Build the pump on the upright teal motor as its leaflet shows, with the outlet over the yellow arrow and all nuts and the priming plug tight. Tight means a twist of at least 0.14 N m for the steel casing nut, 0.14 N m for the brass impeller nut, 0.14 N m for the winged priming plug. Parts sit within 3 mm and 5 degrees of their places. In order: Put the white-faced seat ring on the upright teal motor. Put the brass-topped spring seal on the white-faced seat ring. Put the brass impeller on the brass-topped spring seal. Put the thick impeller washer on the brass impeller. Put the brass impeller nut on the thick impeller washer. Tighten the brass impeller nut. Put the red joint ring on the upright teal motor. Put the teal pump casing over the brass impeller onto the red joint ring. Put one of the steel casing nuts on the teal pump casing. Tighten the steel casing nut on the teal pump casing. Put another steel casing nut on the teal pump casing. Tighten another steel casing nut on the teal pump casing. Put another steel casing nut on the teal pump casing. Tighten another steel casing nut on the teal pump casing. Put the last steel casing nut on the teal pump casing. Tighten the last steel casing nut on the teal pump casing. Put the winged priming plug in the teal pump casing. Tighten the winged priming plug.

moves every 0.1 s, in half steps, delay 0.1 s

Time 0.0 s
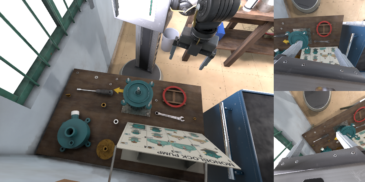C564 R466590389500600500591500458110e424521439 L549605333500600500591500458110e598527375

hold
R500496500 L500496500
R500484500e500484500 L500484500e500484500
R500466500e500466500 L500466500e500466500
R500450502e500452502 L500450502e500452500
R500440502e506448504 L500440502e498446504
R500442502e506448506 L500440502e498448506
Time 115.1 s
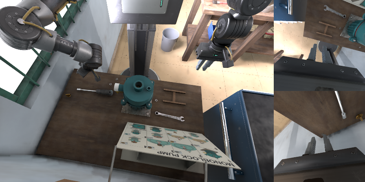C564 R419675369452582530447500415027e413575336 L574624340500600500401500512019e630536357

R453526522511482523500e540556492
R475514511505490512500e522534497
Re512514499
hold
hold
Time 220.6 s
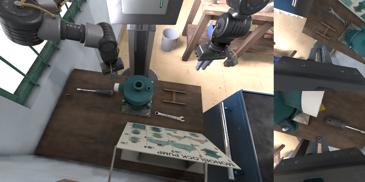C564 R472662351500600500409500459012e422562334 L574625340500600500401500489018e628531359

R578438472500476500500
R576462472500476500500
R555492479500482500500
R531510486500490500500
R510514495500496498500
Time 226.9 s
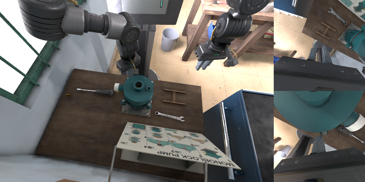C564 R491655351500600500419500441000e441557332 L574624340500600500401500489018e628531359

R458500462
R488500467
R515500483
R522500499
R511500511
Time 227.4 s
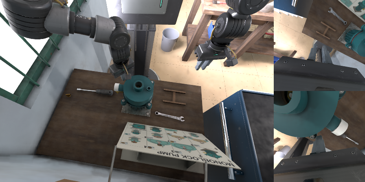C564 R485655344500600500419500441000e433556333 L574624340500600500401500489018e628531358

R513500517
R521500521
R531500524
R537498518
R530498508
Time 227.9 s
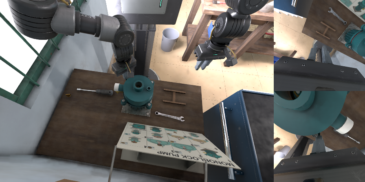C564 R487655347499600500419499441000e437556333 L573624340500600500401500489018e628531358

R522500499
R514500507
R505500518
R483500513
R464498492
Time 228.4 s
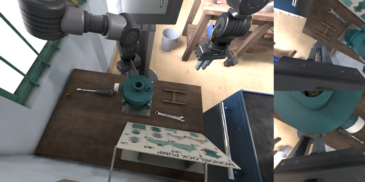C564 R492655350500600500419500441000e441557332 L574624340500600500401500488018e628531358

R452498469
R458500460
R486502467e486494505
R515500483e516494501
R522498501
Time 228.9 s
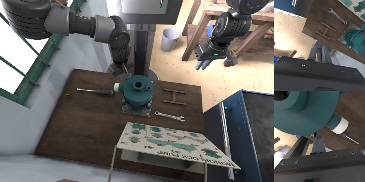C564 R484655344500600500419500441000e432557333 L574624340500600500401500489018e628531358

R513498511
R513498517
R521498521
R531498522
R535498518
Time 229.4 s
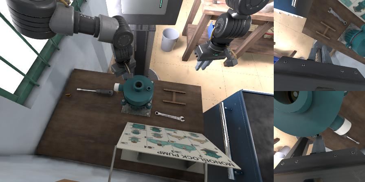C564 R486655346499600500419499442000e436556333 L573624340500600500401500489018e628531358

R530498508
R522500499
R512500507
R507498518
R503498522
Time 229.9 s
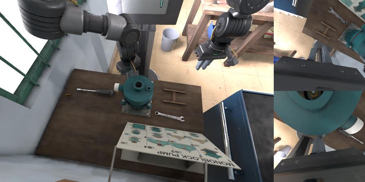C564 R492655349500600500419500441000e441557333 L574624340500600500401500489018e628531359

hold
R500500504
hold
hold
hold
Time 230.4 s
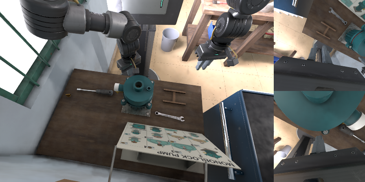C564 R492655351500600500419500441000e442557332 L574624340500600500401500489018e628531359

R480500491
R461500480
R450500465
R458500460
R488500469
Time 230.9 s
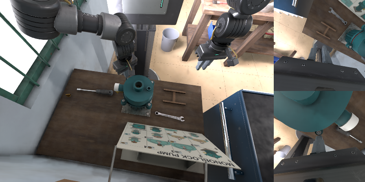C564 R486655348500600500419500441000e435557333 L574624340499600500401499489018e628531359

R515500485
R522498501
R514498509
R513498515
R521498521
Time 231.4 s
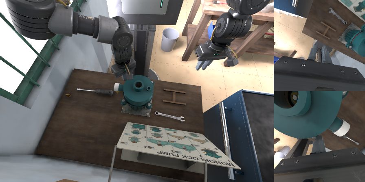C564 R486655344499600500419499442000e434557333 L574625340500600500401500489018e628531359

R531498524
R537498520
R532498508
R522500499
R512500507
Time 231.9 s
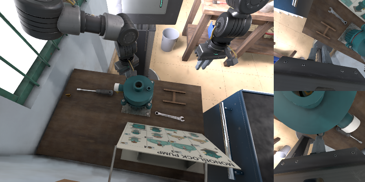C564 R490655349499600500419500441000e439557333 L574624341500600500401500489018e628531359

R503500518e514492501
R483500513
R462498492
R452500469
R458500460
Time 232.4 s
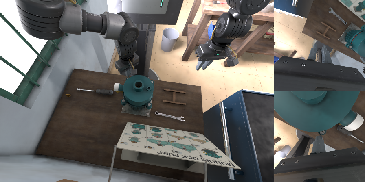C564 R489655350500600500419500441000e438556333 L574625340499600500401499488018e628531358

R486500467
R515500485
R522498501
R514498509
R513498515
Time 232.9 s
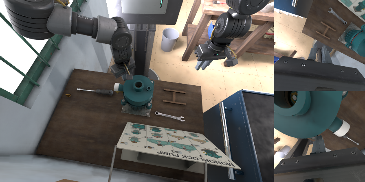C564 R486655344500600500419500441000e434556333 L574624340500600500401500489018e628531358

R521498521
R531498524
R537498520
R532498508
R522500499
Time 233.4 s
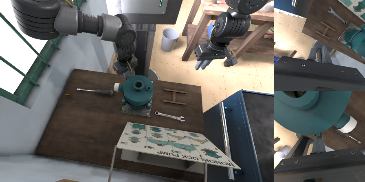C564 R489655348499600500419499441000e438557333 L574624340500600500401500489018e628531358

R514500507
R505500518
R483500511
R464498494
R461498480
